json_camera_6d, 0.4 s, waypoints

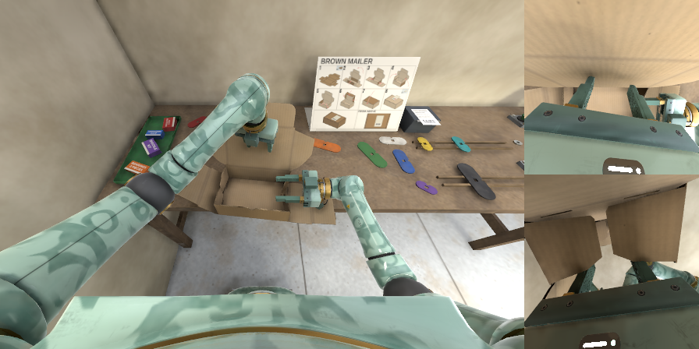R 57 45 567, -99 1 13, -6 83 -55, 63. L -9 -92 554, 9 32 94, 95 24 -17, 60. Base. Head 0 54. Camera 567, 0 -58 -81
{"right": {"position": [0.057, 0.045, 0.567], "rotation": [0.115, 0.554, 0.824, -0.062, 0.832, -0.551], "gripper": 0.063}, "left": {"position": [-0.009, -0.092, 0.554], "rotation": [0.285, -0.915, 0.285, 0.954, 0.244, -0.172], "gripper": 0.060}, "base": [0.000, 0.000, 0.000], "head": [0.000, 0.951]}

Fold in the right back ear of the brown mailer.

{"right": {"position": [0.056, 0.053, 0.573], "rotation": [0.123, 0.559, 0.820, -0.053, 0.829, -0.557], "gripper": 0.063}, "left": {"position": [-0.020, -0.093, 0.581], "rotation": [0.280, -0.921, 0.269, 0.952, 0.232, -0.199], "gripper": 0.043}, "base": [0.000, 0.000, 0.000], "head": [0.002, 0.951]}
